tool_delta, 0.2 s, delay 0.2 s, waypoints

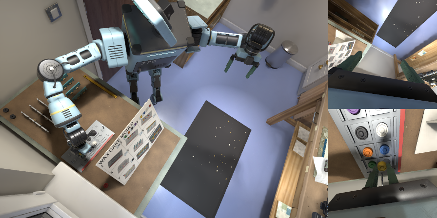R -281 1063 166, -12 97 -20, 87 1 -49, 24. L 516 695 543, -6 94 -33, 98 0 -20, 110. Base. Camera 1974, 16 90 40, 98 -18 0

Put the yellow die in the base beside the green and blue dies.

R492513514500498507490 L500500500500499500500 B500500501
